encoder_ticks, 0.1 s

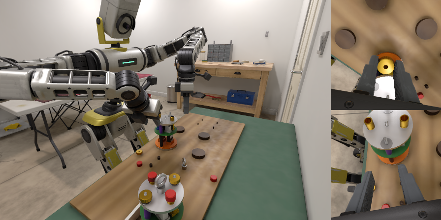R joints 95 66 -100 116 -55 64 -65, 355 -153 167, -16 61 -77, 97 25 0, 36. L joints 111 15 -110 98 -71 74 107, 406 13 169, 0 0 -100, 49 -87 0, 24. Torso joints 376. Base. Camera 704 -578 424, -52 77 -36, 83 55 -2
3125,2800,914,3370,1417,2774,1313,36,3316,2219,800,3168,1240,2891,3262,24,376,0,0,2048

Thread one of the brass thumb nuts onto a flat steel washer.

2995,2841,931,3325,1565,2690,1128,36,3391,2187,800,3236,1301,2866,3596,0,377,0,0,2048
